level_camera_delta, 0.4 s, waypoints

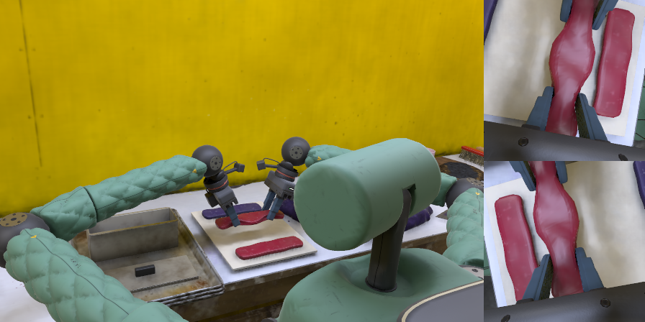R 98 593 1220, -36 92 -15, -39 0 92, 32. L -7 593 1175, 36 92 15, 39 0 -92, 32. Base. Camera 682, 1 33 94, 100 -3 0

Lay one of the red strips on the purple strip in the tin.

R480461493499501501499 L479461493500501499499 B500500499
